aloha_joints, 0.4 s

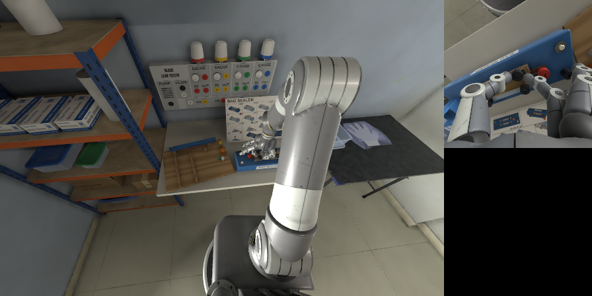R joints 3 29 -5 117 -6 40 -91, 533 -59 951, 1 0 -100, 36 93 0, 24, tips 0 -26 175, 30 110 168, 0 21 177, -30 113 167. Torso joints 820. Base. Camera 15 158 1683, 61 1 -79, 2 -100 0
[0.049, 0.498, -0.089, 2.038, -0.102, 0.702, -1.581, 0.16, 0.000, -0.026, 0.175, 0.030, 0.110, 0.168, 0.000, 0.021, 0.177, -0.030, 0.113, 0.167, 0.820, 0.000, 0.000, 0.000]

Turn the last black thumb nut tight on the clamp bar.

[0.225, 0.500, 0.116, 2.035, -0.272, 0.708, -2.326, 0.19, 0.000, -0.027, 0.175, 0.030, 0.117, 0.163, 0.000, 0.025, 0.177, -0.030, 0.122, 0.159, 0.820, 0.000, 0.000, 0.000]
